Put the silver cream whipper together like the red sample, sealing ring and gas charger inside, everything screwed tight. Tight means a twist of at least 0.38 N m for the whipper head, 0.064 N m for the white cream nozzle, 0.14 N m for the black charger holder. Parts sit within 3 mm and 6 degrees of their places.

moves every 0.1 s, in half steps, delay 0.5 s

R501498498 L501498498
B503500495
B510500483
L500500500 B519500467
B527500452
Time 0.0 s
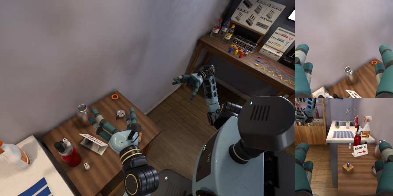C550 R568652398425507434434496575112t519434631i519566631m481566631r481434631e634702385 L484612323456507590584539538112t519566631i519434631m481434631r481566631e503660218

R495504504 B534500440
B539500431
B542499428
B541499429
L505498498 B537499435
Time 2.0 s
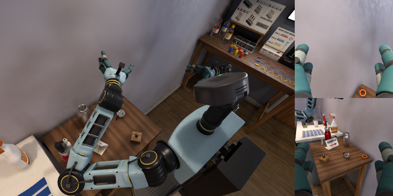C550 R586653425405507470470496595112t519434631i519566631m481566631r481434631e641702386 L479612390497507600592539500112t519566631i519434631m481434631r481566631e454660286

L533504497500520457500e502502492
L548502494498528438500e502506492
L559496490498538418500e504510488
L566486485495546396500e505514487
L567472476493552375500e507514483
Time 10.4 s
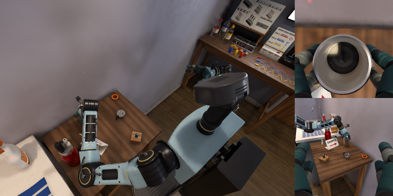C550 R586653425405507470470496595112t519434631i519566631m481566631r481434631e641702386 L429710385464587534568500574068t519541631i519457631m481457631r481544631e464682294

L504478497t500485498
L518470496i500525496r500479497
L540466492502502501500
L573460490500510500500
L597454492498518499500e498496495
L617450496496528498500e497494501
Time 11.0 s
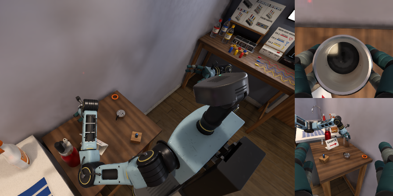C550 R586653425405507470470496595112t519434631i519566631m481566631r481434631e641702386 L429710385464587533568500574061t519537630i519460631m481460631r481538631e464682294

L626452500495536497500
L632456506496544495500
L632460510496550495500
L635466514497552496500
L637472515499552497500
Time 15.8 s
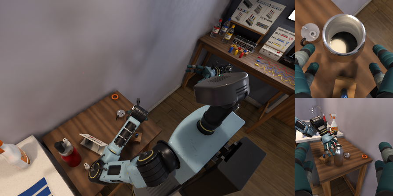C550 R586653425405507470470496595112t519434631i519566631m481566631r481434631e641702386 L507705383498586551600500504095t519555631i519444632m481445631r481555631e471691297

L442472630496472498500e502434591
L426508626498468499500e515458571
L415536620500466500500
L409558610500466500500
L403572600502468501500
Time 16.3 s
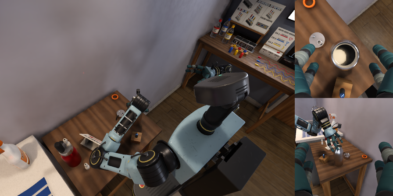C550 R586653425405507470470496595112t519434631i519566631m481566631r481434631e641702386 L506692392495588548599499512095t519555631i519444632m481445631r481555631e470684313

L397578593502470501500
L396582588503470504500
L401582577503474504500
L413580567503480504500
L435570547505486503500
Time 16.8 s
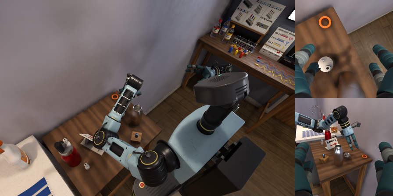C550 R586653425405507470470496595112t519434631i519566631m481566631r481434631e641702386 L492693417486590542594499533095t519555631i519444632m481445631r481555631e473675329

L457558530
L477538513
hold
L496508498501500503500
hold
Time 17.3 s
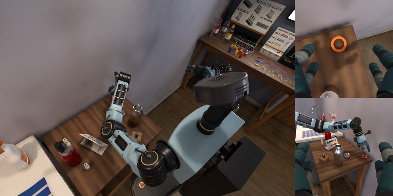C550 R586653425405507470470496595112t519434631i519566631m481566631r481434631e641702386 L472709436479590537586500551095t519555631i519444632m481445631r481555631e480672339

hold
hold
L497516501t500488500i500511500m500511500r500489500
L493532505
L490554511t500488500i500510500m500511500r500489500
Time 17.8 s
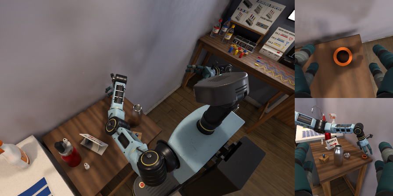C550 R586653425405507470470496595112t519434631i519566631m481566631r481434631e641702386 L467717440476589538584499553095t519555631i519444632m481445631r481555631e484671342

L489562512t500495500i500503499m500503499r500497499
L492558511502500501500t500497500i500503499m500504499r500496499
L494546508i500504500m500503500r500497500
L496528503t500497500m500504500r500496500
Lt500492500i500511500m500511500r500489500
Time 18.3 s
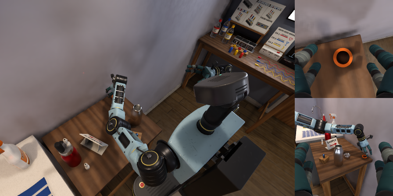C550 R586653425405507470470496595112t519434631i519566631m481566631r481434631e641702386 L467719441476589538585500553079t519547631i519451632m481452632r481549632e485671343

Lt500501500i500501500m500501500r500499500
Lt500502500
hold
Li500498500m500497500r500503500
Lt500488500i500512500m500512500r500488500
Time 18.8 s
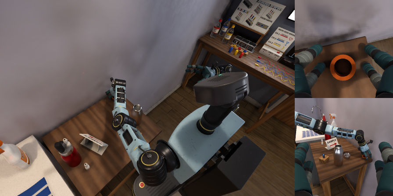C550 R586653425405507470470496595112t519434631i519566631m481566631r481434631e641702386 L465730444476589538585500553067t519541631i519458631m481458631r481542631e491670347

Li500512500
Lt500488500i500512500
Lt500493500i500512500m500512500r500488500
Lt500495500i500505500m500505500r500495500
Lt500495500i500506500m500499500r500500499
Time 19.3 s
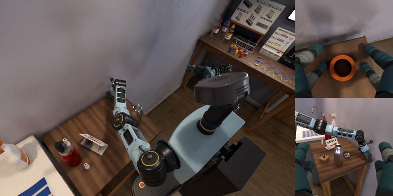C550 R586653425405507470470496595112t519434631i519566631m481566631r481434631e641702386 L465730444476589538585500553065t519540631i519459631m481461631r481539631e492669348

Lt500498499i500503499m500505499r500495499
Lt500496498i500508497m500510498r500490498
Lt500494498i500511496m500515497r500485497
Li500510497
hold
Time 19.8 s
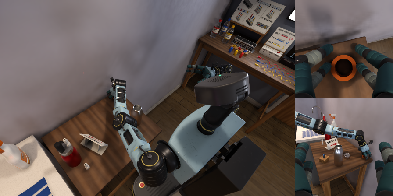C550 R586653425405507470470496595112t519434631i519566631m481566631r481434631e641702386 L465730444476589539585500553035t519526631i519475631m481469631r481530632e492669348

Li500503499
Li500501500
hold
hold
hold
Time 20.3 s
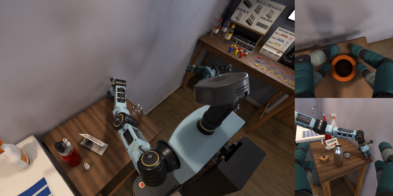C550 R586653425405507470470496595112t519434631i519566631m481566631r481434631e641702386 L465730444476589538585500553017t519519629i519485628m481470631r481529631e492669348

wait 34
L500498496
L500486496
L502470488
L507448474
L517428455500504500500
L526406432498512499500e427522433
L536390413498524499500
L547382401496534498500
L556382392496540498500
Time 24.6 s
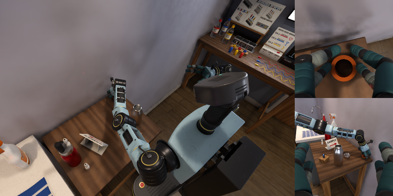C550 R586653425405507470470496595112t519434631i519566631m481566631r481434631e641702386 L465729444476589538585500553014t519517629i519488628m481470631r481529631e490670347

L564386389496544498500
L573396385496546498500e454494438
L582404382496546498500
L590416380498542499500
L595428378498536499500e477496458
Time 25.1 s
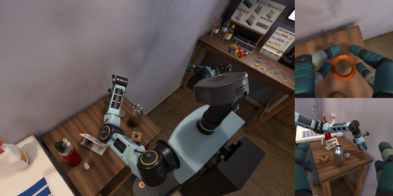C550 R586653425405507470470496595112t519434631i519566631m481566631r481434631e641702386 L470710431479589541589500545014t519517629i519488628m481471631r481529631e476675333

L599444380498526499500e470480462
L599458387498516499500e465460468
L588478404e466448475
L570494426e474458484
L546502452
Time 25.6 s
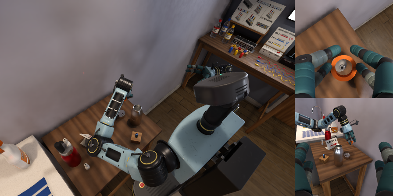C550 R586653425405507470470496595112t519434631i519566631m481566631r481434631e641702386 L486688408493589546599500516014t519517629i519488628m481471631r481529631e467675319

L524504472
hold
hold
hold
hold
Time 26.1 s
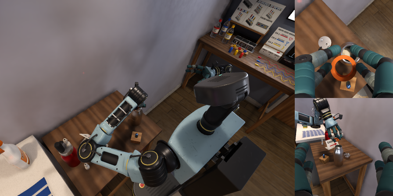C550 R586653425405507470470496595112t519434631i519566631m481566631r481434631e641702386 L504680388497588547600501504014t519517629i519488628m481471631r481529631e460669313

L501504512489500499500e502484522
L500512525478500500500e504468540
L498520542467500499500e510454559
L499524549461500498500e518450570
L499524549462500499500e520448567
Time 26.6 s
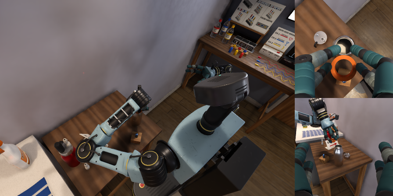C550 R586653425405507470470496595112t519434631i519566631m481566631r481434631e641702386 L507681384498589546600500504014t519517629i519488628m481471631r481529631e460668312

L498522542467500499500e522452561
L499518529478500500500e515468540
L499516515e510486521
L499514506
L499510502
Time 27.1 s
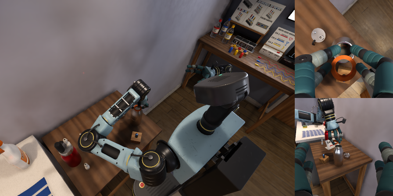C550 R586653425405507470470496595112t519434631i519566631m481566631r481434631e641702386 L507685391499596528600500504014t519517629i519488628m481471631r481529631e461662320

L498506504
L498504504
L498502504504500500500
L500502500511500501500
L500502496522500500500
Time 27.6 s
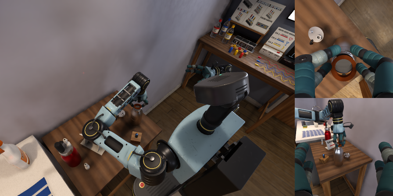C550 R586653425405507470470496595112t519434631i519566631m481566631r481434631e641702386 L507688396499599515600500504014t519517629i519488628m481471631r481529631e464656328

L501502489531500501500
L500502487536500501500
L500500487533500501500
L500500491522500500500
hold
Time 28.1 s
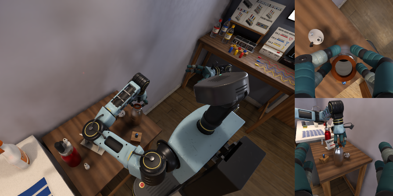C550 R586653425405507470470496595112t519434631i519566631m481566631r481434631e641702386 L507689397499598518600500504014t519517629i519488628m481470631r481529631e464657328

hold
hold
hold
L500502496509500500500
L499504493515500501500
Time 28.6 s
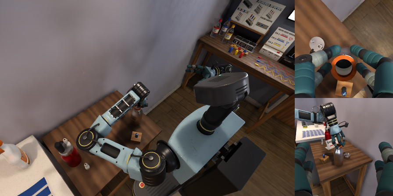C550 R586653425405507470470496595112t519434631i519566631m481566631r481434631e641702386 L507690396498592538600500504014t519517629i519488628m481471631r481529631e460660319

L500506491
L501504494509500500500
hold
hold
hold
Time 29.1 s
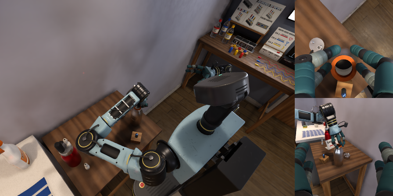C550 R586653425405507470470496595112t519434631i519566631m481566631r481434631e641702386 L507690396499591541600500504014t519517629i519488628m481470631r481529631e460660318

R487510491t500505500i500495500m500495500r500505500 Li500499500
R472526485 Lt500506501i500492502m500507499r500493499
R446552474t500505500 Lt500518502i500479503m500495500r500505500
R425572466498500499500t500503501i500495502m500495502r500505502 Lt500525502i500471503m500487500r500514500
R408592456t500510502i500484503m500484503r500516503 L499498497t500521501i500475502m500486500r500515500
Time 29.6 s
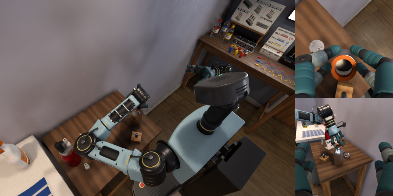C550 R586653425405507470470496595112t519434631i519566631m481566631r481434631e641702386 L507690395498589546600500504014t519517629i519488628m481470631r481529631e459662315

R397602451t500503501i500495501m500495501r500505501 Lm500488500r500512500
R390606447499500497500t500507501i500489501m500489501r500511501 L499488493m500494500r500506500
R386606443497500496500t500494498i500508497m500508497r500492497 L500482491500498500500t500501500m500498500r500502500
R384604442 L500478504497494496500
R383602439498502495500i500509498m500509498r500491498 L495480527494488495500
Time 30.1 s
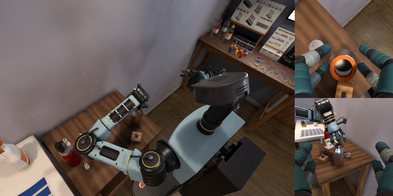C550 R577662421405507470470496595103t519440632i519559632m481559632r481441632e638705380 L507691395498589545600500504054t519537631i519467631m481464631r481536631e459662315

R381600438 L481490553486474488500
R381598438 L463504571480460483500e526488559
R386592441499500497500 L443534563472442476500e526498550
R394584443 L428562544466428475500e523508534
R414568453 L419584512461418475500
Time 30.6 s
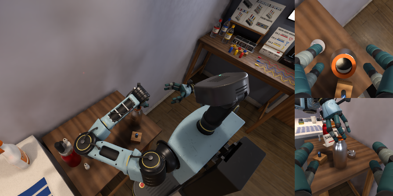C550 R554683411405507470469499595100t519441631i519557632m481557632r481443632e629710362 L507688395498589545600499506072t519544631i519456632m481456631r481544631e459661316

R437552465 L420596490461414480500
R464532479 L425602475462418487500
L433600468466426491500
L449586471472444497500
L466568478482464500500
